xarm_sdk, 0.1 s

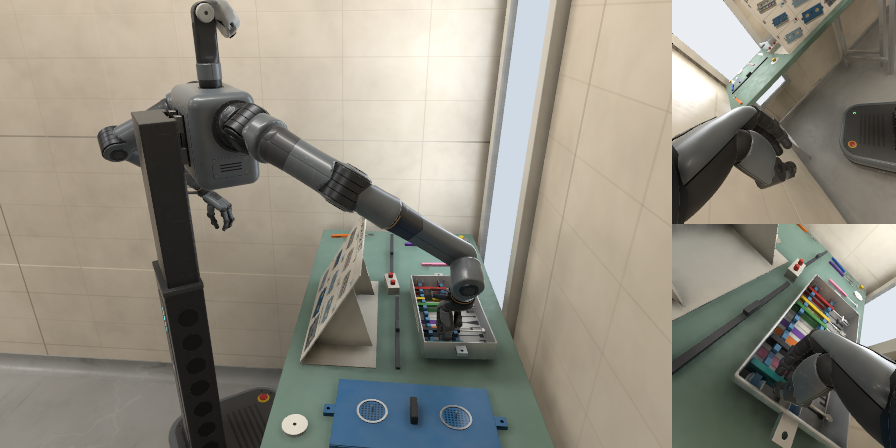R 453 -557 38, -13 -21 -97, 45 86 -24, 7, tips 17 35 123, 25 59 124, 6 58 124, -14 42 56. L 113 377 65, 0 0 -100, -71 71 0, 19, tips 17 -29 123, 25 -65 124, 6 -64 124, -13 -40 67. Base. Camera -252 -1322 810, 42 81 -40, 89 -46 -1
right.set_servo_cartesian([453.4, -557.2, 38.1, -166.0, -1.0, 152.1])
right.set_gripper_position(60)
right.move_thumb(16.7, 35.2, 123.3)
right.move_index(24.5, 58.5, 124.2)
right.move_middle(5.6, 58.2, 123.9)
right.move_ring(-13.5, 42.5, 56.2)
left.set_servo_cartesian([113.2, 377.2, 64.8, -180.0, 0.3, -135.1])
left.set_gripper_position(168)
left.move_thumb(16.5, -29.2, 122.9)
left.move_index(25.1, -64.9, 124.2)
left.move_middle(5.6, -64.4, 124.3)
left.move_ring(-13.1, -40.2, 66.5)
base.move(0.0, 0.0, 0.0)

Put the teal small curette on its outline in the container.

right.set_servo_cartesian([453.4, -557.3, 38.0, -166.0, -1.0, 152.1])
right.set_gripper_position(0)
right.move_thumb(16.7, 39.1, 122.3)
right.move_index(24.6, 55.5, 123.7)
right.move_middle(5.6, 55.8, 123.5)
right.move_ring(-13.4, 42.5, 56.1)
left.set_servo_cartesian([113.0, 377.4, 64.8, -180.0, 0.3, -135.1])
left.set_gripper_position(170)
left.move_thumb(17.2, -29.1, 122.9)
left.move_middle(5.6, -64.5, 124.3)
left.move_ring(-13.1, -39.9, 66.5)
base.move(0.1, 0.0, 0.0)
